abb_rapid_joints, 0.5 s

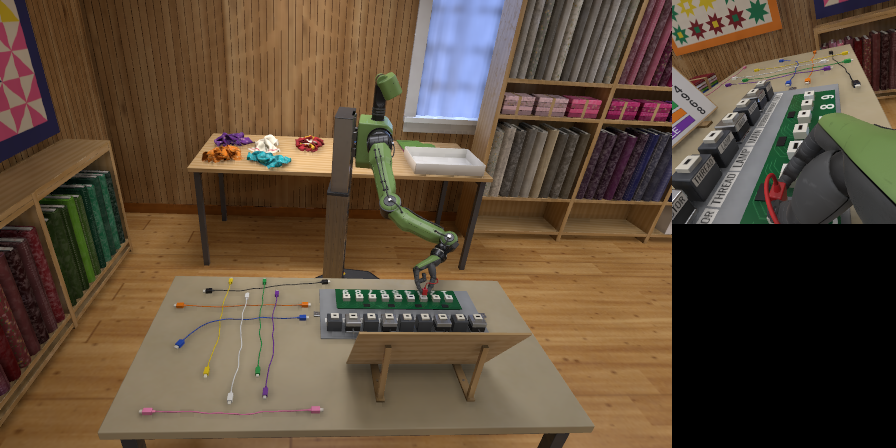R joints 12 57 55 -95 162, 281 -777 895, 7 -73 -68, -99 -11 1, 4, tips 15 34 124, 15 61 125, 7 45 63, -10 44 56. Torso joints 699. Base. Camera 27 -2016 1801, -6 88 -47, 99 10 6
MoveAbsJ [12.4,57.4,54.7,-94.7,162.2], vmax, fine, tool0;
g_MoveTo 4.5;
Set_thumb [15.3,33.6,123.7];
Set_index [15.5,60.8,125.1];
Set_middle [6.8,45.3,62.8];
Set_ring [-10.0,43.5,56.0];
Set_torso [699.0];
Set_base [0.0,0.0,0.0];

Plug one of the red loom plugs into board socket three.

MoveAbsJ [12.4,57.1,53.1,-91.9,161.3], vmax, fine, tool0;
g_MoveTo 0.0;
Set_thumb [17.3,53.7,116.3];
Set_index [19.4,37.9,116.2];
Set_middle [6.8,45.2,63.3];
Set_ring [-10.0,43.5,56.1];
